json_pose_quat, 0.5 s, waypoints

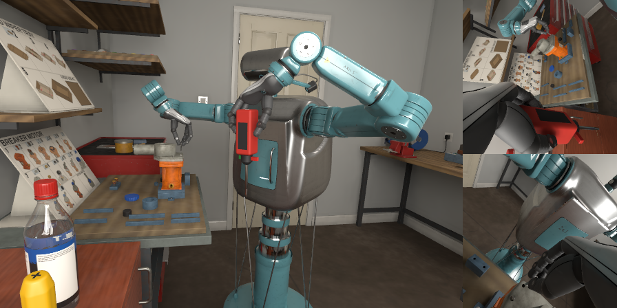R 363 -212 224, 0 0 -100, -87 50 0, 0, tips 15 39 124, 24 51 125, 7 56 125. L 459 270 325, 35 8 -93, -23 97 0, 36, tips 16 -21 124, 22 -72 126, 4 -72 126. Base. Camera 916 751 392, -64 -75 -19, -76 64 3
{"right": {"position": [0.363, -0.212, 0.224], "rotation": [0.000, -0.500, 0.866, 0.000], "gripper": 0.000, "thumb": [0.015, 0.039, 0.124], "index": [0.024, 0.051, 0.125], "middle": [0.007, 0.056, 0.125]}, "left": {"position": [0.459, 0.270, 0.325], "rotation": [0.184, -0.114, 0.976, 0.022], "gripper": 0.036, "thumb": [0.016, -0.021, 0.124], "index": [0.022, -0.072, 0.126], "middle": [0.004, -0.072, 0.126]}, "base": [0.000, 0.000, 0.000]}

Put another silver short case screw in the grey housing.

{"right": {"position": [0.364, -0.213, 0.206], "thumb": [0.015, 0.042, 0.123], "index": [0.023, 0.050, 0.125], "middle": [0.007, 0.055, 0.124]}, "left": {"position": [0.458, 0.270, 0.326], "gripper": 0.021, "thumb": [0.018, -0.047, 0.116], "index": [0.020, -0.053, 0.120], "middle": [0.004, -0.064, 0.124]}}
